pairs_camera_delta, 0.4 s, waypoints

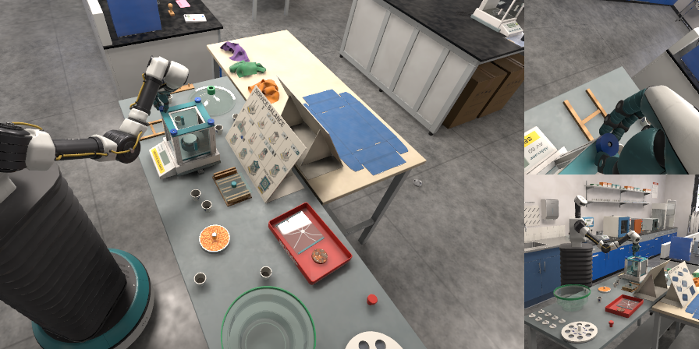R -404 -270 1343, -7 64 76, -79 -50 35, 17, tips 16 29 124, 24 61 125, 7 63 125, -10 40 63, -21 39 57. Base. Camera 1123, 6 -64 -76

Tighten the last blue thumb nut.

position x=+0 y=-1 z=-1 rotation rx=-2.5 ry=+20.9 rz=+24.8 grip=-15 thumb thumb_x=+2 thumb_y=+23 thumb_z=-9 index index_x=-2 index_y=-12 index_z=-4 middle middle_x=+0 middle_y=-11 middle_z=-5 ring ring_x=+0 ring_y=+0 ring_z=-4 little little_x=+0 little_y=+1 little_z=-3 | base forward=+0 left=+0 turn_left=+0.0
